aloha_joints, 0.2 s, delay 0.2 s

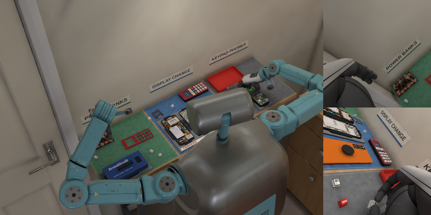R joints 94 95 -98 102 111 -45 -37, 429 -458 48, 1 3 -100, 83 55 2, 2, tips 17 34 106, 19 57 108, 7 44 63. L joints 121 69 -67 123 91 -101 52, 413 299 324, 0 0 -100, -100 0 0, 96, tips 15 12 123, 21 -106 124, 4 -106 125. Torso joints 285. Base. Camera -590 612 1551, 58 -33 -74, -53 -84 -4
[2.105, 1.212, -1.167, 2.144, 1.584, -1.756, 0.915, 1.00, 0.015, 0.012, 0.123, 0.021, -0.106, 0.124, 0.004, -0.106, 0.125, 1.638, 1.652, -1.708, 1.788, 1.941, -0.791, -0.646, 0.02, 0.017, 0.034, 0.106, 0.019, 0.057, 0.108, 0.007, 0.044, 0.063, 0.285, 0.000, 0.000, 0.000]

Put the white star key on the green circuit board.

[2.105, 1.212, -1.168, 2.144, 1.583, -1.756, 0.915, 1.00, 0.015, 0.012, 0.123, 0.021, -0.106, 0.124, 0.004, -0.106, 0.125, 1.641, 1.624, -1.698, 1.647, 2.178, -1.018, -1.116, 0.00, 0.018, 0.040, 0.103, 0.019, 0.053, 0.105, 0.007, 0.044, 0.063, 0.285, 0.000, 0.000, 0.000]
